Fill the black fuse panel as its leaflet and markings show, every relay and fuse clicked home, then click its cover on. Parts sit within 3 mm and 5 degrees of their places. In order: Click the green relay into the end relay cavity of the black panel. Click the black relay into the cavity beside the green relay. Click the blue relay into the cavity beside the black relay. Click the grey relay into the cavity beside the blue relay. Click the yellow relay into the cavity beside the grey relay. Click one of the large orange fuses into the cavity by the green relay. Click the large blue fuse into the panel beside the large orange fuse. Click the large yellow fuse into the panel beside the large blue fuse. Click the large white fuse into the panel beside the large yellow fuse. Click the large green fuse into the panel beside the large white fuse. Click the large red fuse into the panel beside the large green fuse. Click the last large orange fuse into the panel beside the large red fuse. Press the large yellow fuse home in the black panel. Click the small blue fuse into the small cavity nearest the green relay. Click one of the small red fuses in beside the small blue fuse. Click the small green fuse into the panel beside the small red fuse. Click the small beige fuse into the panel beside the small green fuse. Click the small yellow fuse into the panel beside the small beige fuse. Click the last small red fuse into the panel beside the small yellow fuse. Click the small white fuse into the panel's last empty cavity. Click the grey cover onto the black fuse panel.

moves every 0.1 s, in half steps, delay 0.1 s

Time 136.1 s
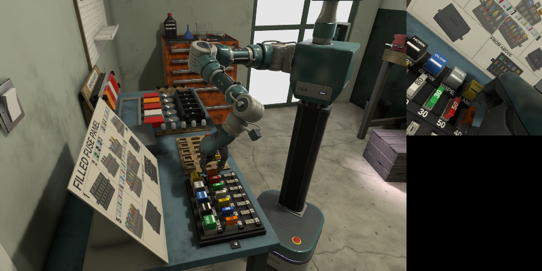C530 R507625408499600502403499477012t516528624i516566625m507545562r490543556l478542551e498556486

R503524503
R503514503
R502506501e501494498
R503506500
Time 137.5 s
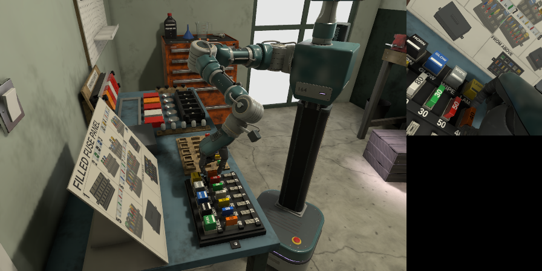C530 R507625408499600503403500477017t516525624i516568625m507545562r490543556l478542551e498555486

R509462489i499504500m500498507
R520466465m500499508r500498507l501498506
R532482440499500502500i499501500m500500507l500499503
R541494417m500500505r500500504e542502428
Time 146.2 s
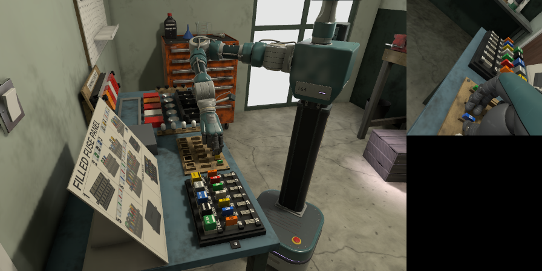C530 R512631447501600494524494403013t515532624i524561626m506561625r490540566l479539560e496562551

Rt500505500i500494500m500495500
Rt500505500i500494500m500495500
Rt500504500i500494500m500495500
Rt500499500i500498500m500494500
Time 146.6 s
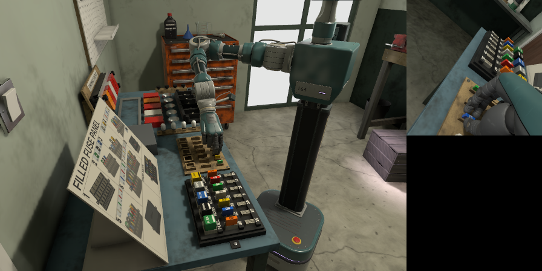C530 R512631447501600494524494403003t515537625i524555626m506556626r490540566l479539560e496562551

Rt500505498i499497498m500498498l500500499
Rt501512496i498495497m500497497r500500498l501500498
R503496500t502518494i498494497m499496497r500500497l501500497
R503478500t502516494m499495497
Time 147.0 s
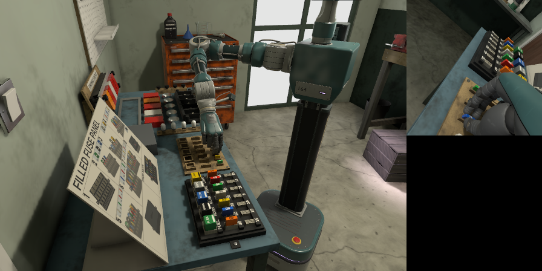C530 R511631447501600494524494403001t515538624i523553625m507554625r490540565l479539558e496562551

R504460495498500499500t502514495i499493497m499494497r500500497l501500497
R510454477i499492497r500500497
R515458452l501500498
R520474422r500500497l500500498e477472424
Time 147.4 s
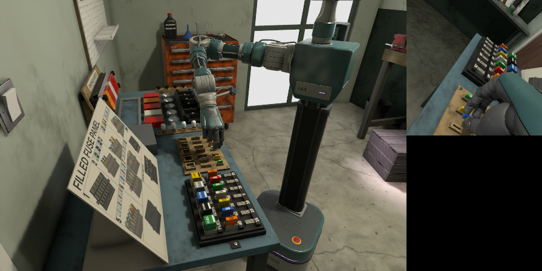C530 R512623444502600493524493403000t515539624i524554625m506555625r491540561l480539555e496561551

R524490404e477470399
R526498398r500500497l500500498
R529498398
R527498399
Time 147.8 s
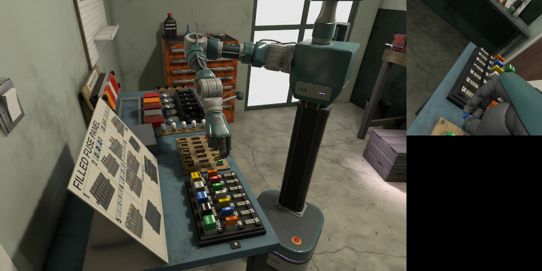C530 R517622424502600494524494403000t515539624i524554625m506555625r491539558l479539553e491555530

R526498398r499501499l500501499
R526500398e513490394
R526498398
R526498398r500502499l500501499
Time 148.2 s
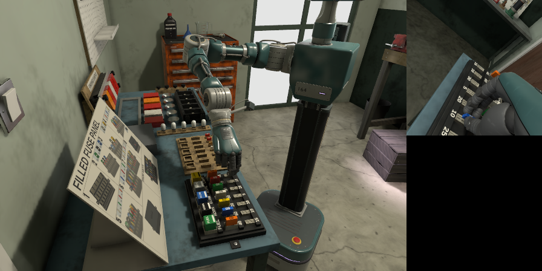C530 R522622401502600494524494403000t515539624i524554625m506555625r490540557l479540552e492553506

R526498398
R526500398
R525500399499502502500
R523502411r499501499l500501500e544514416
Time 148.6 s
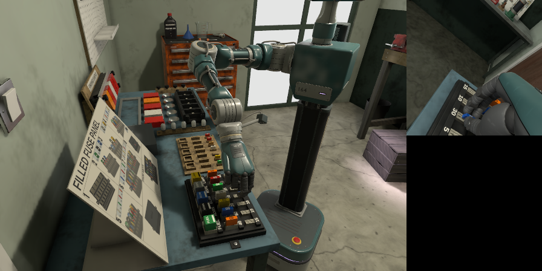C530 R527622379503600494524494403000t515539624i524554625m506555625r490542556l478541551e499555485

R518506428
R512510450
R508516470499500502500
R505512486
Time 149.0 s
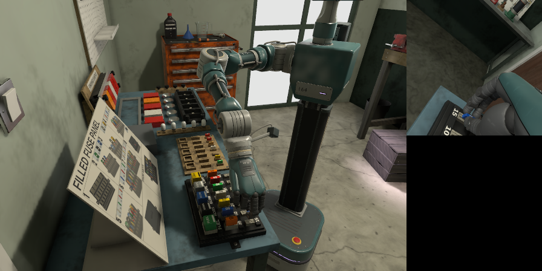C530 R531624365502600494523494403000t515539624i524554625m506555625r489543556l478542551e507558470

hold
hold
hold
hold
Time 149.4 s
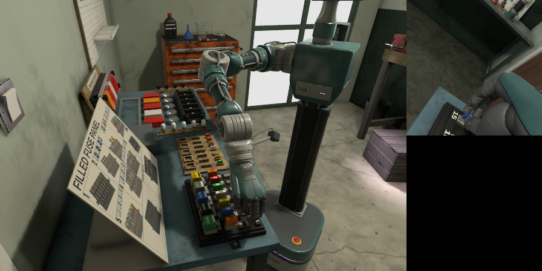C530 R531625364502600494523494403000t515539624i524554625m506555625r489543556l478542551e508560469

R502502501t502516494i497491497m500492497
R500506503t502520492i497489496m500490496
R500510503t503521491i497488495m499490495
R503512503
R504512501
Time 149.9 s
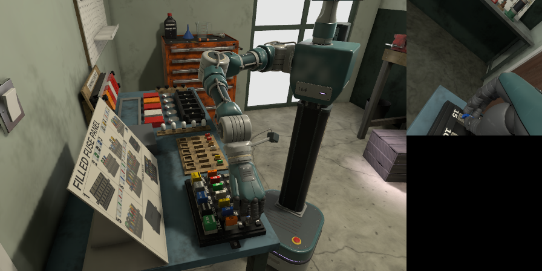C530 R530626364502600494523493403000t515539624i524553626m507554625r489543556l478542551e508561469

R504518501
R503520503
R503524503
R502524501
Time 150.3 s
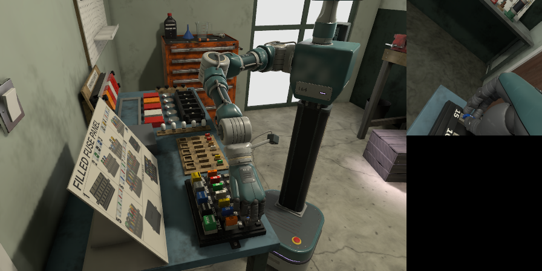C530 R531627364502600493523493403000t515539624i524553625m505553625r489543556l478542551e508562468

hold
R502512504
R502500504
R503498503
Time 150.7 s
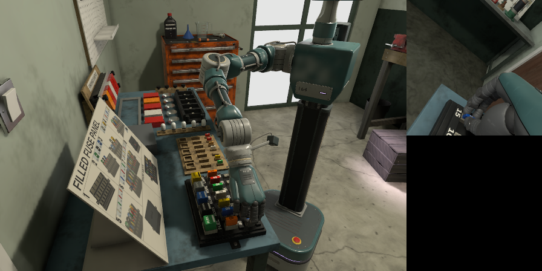C530 R531628364502600493523493403000t515539624i524553625m505553625r489543556l478542551e509562468

R503498503
hold
hold
hold
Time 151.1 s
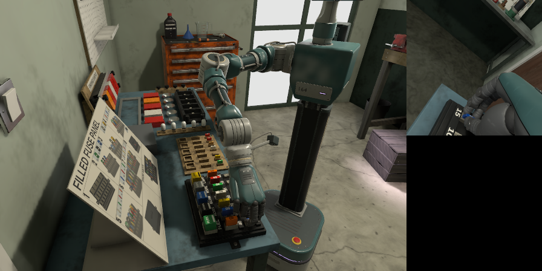C530 R531628364502600494523494403000t515539624i524553625m505554625r489543556l478542551e508562469

hold
Rt501511496i498494498m500496498
Rt500499500i500499500m500499500
Ri500501500m500501500
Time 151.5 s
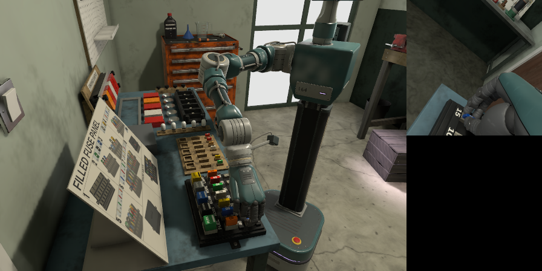C530 R531628364502600494523494403000t515539624i524554626m506554625r489543556l478542551e508562469

Rt500498500i500501500m500501500
Rt500499500i500502500m500502500
Rt500498500i500503500m500503500
Rt500496500i500507500m500505500r500500503l500499503
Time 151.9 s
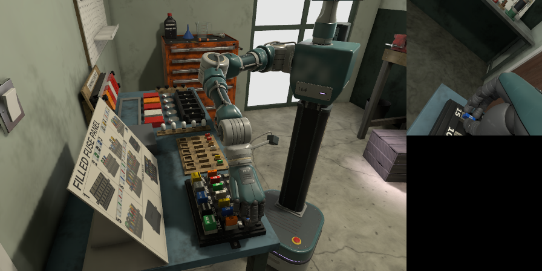C530 R531628364502600494523494403005t515536624i524556626m506556625r489543556l478542551e508562469

Rt500497500i500505499r500499504
Rr501498507l501498506
Rm501501500l501499503
Rr500500504l500500503
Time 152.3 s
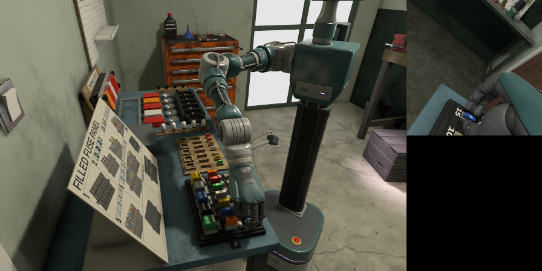C530 R531628364502600494523494403013t515533624i524561625m506561625r490541561l478540556e508562469

Rr500500502l500500502
R503496500r500500502
hold
R500486506r500500502l501500501
R501472514
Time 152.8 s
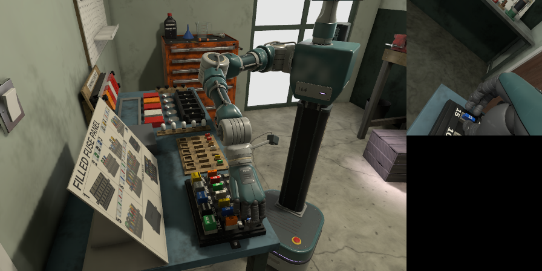C530 R531628364502600494523494403013t515533624i524561625m507561625r490541565l478540558e508562469

R496470531e483472525
R491480556l500499501
R484492579
R481498595
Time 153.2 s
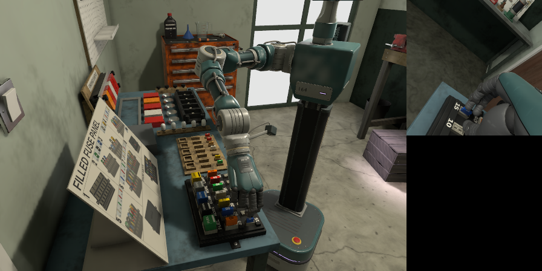C530 R529623370502600494523493403013t515533624i524561625m507561625r490541566l479539559e504556475

R481500600
R482500602
R482500602e471492594
R481500600e476494596
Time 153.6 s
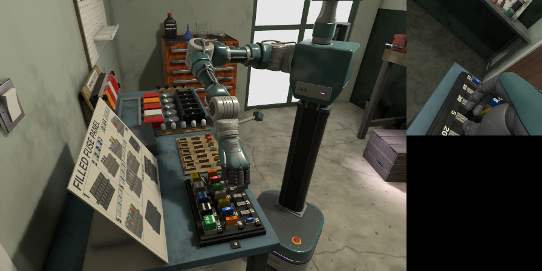C530 R524623391501600493523493403013t515533624i524561625m507561625r490541566l479539560e495554494

R481500600e481504600
R481500600e487508603
R480500602e494510604
R480500602e501512605
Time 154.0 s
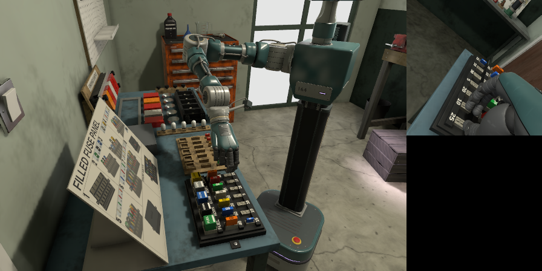C530 R519622413501600493523493403013t515533624i524561625m507561625r490541566l479539560e491554516

R481500600e508516606
R481500600e516520612
R480500602e526524610
R480500602e534524610
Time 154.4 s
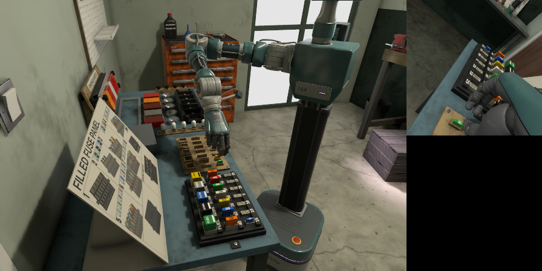C530 R515622435501600493523493403013t515533624i524561625m507561625r490541566l479539560e493557540

R481500600
R479500599
R479502593
R484508582
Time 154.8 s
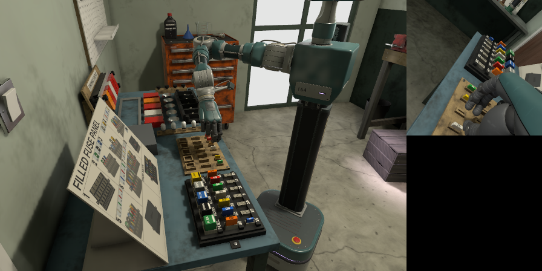C530 R510622456501600493523493403013t515533624i524561625m507561625r490541566l479539560e502563563

R488516559
R492524536
R497522516
R500512506
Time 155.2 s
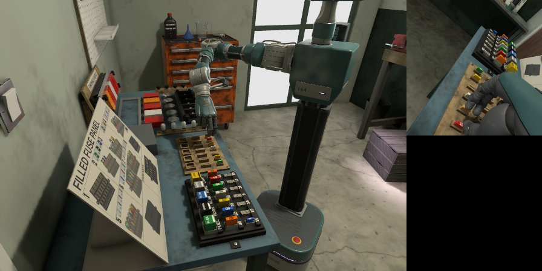C530 R506625470501600493524493403013t515533624i524561625m507561625r490541566l479539560e510568575

hold
hold
hold
R503504500
R503512500
